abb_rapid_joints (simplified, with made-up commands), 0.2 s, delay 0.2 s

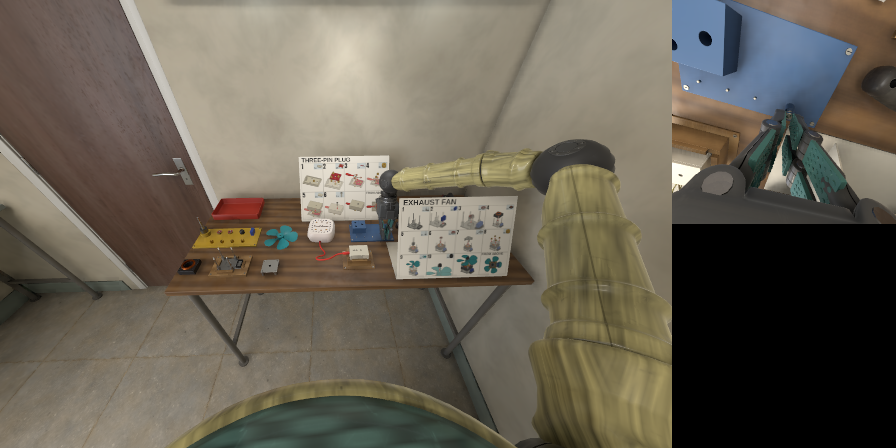R joints 106 36 48 82 117 70 36, 812 -279 48, -21 1 -98, -5 -100 0, 8. Torso joints 703. Camera 134 -8 710, 75 -7 -66, -9 -100 0
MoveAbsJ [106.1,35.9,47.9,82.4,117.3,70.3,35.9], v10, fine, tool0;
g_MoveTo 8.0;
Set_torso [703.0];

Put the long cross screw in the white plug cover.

MoveAbsJ [107.0,36.1,48.1,82.8,117.5,71.1,36.0], v20, fine, tool0;
g_MoveTo 0.0;
